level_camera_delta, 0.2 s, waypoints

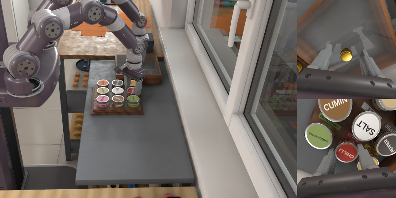R -21 833 1331, -1 100 1, -77 -1 64, 54. L -6 819 1596, 0 100 0, 64 0 77, 70. Base. Camera 893, 3 55 83, 100 -6 0

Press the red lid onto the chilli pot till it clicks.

R500500500500500500490 L500500500500500500500 B500500500
